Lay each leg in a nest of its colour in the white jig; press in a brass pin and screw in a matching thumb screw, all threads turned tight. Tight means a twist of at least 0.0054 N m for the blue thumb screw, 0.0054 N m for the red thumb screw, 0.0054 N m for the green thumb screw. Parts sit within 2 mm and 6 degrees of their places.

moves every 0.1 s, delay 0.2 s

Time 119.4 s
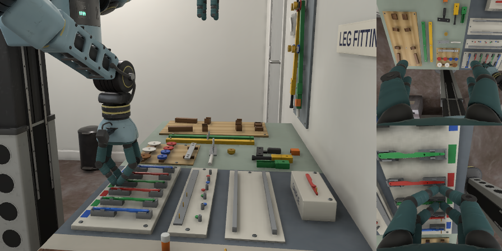C513 R459574435500600501401499513000t519493631i519507631m481508631r481493631e430479377 L512482519500600500488500401112t519566631i519434631m481434631r481566631e482441588

hold
hold
R498500500
hold
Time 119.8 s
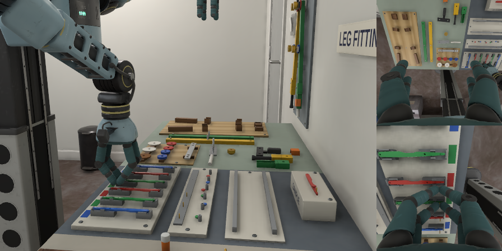C513 R459574435499600501401499513000t519493631i519507631m481508631r481493631e430479376 L512482519500600500488500401112t519566631i519434631m481434631r481566631e482441588

R498500501
R498500501
R498500501
hold
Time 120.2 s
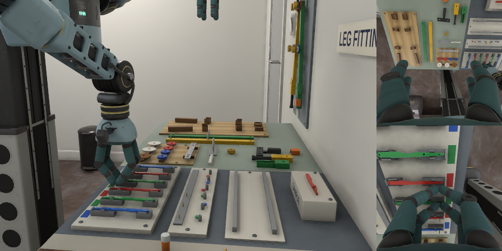C513 R459574436499600501401499513000t519493631i519507631m481508631r481493631e430479376 L512482519500600500488500401112t519566631i519434631m481434631r481566631e482441588

R498499500
hold
hold
hold
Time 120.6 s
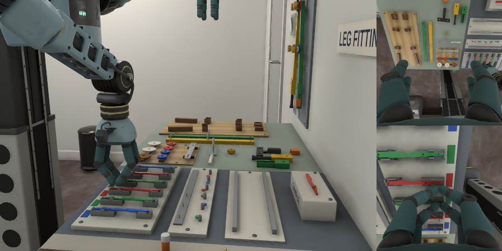C513 R459574435500600501401499513000t519493631i519507631m481508631r481493631e430479376 L513482519500600500488500401112t519566631i519434631m481434631r481566631e482441588

hold
hold
R500500501
hold
hold
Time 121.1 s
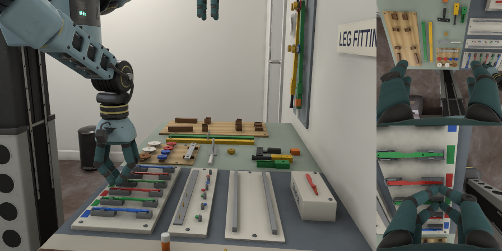C513 R459574435500600501401499513000t519493631i519507631m481508631r481493631e430479376 L513482519500600500488500401112t519566631i519434631m481434631r481566631e482441589

R500499501
hold
R501499500
hold
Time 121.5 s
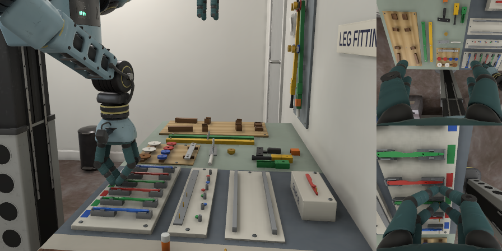C513 R459574436499600501401499513000t519493631i519507631m481508631r481493631e430479376 L512482519500600500488500401112t519566631i519434631m481434631r481566631e482441588

R501500500
hold
R500500501
R500499501
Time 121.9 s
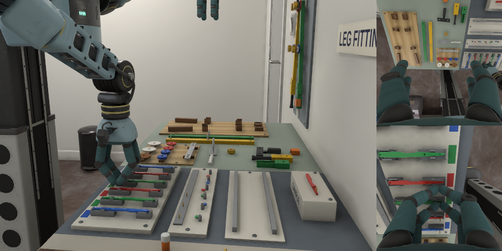C513 R459574435499600501401499513000t519493631i519507631m481508631r481493631e430479377 L512482519500600500488500401112t519566631i519434631m481434631r481566631e482441588

hold
hold
hold
hold
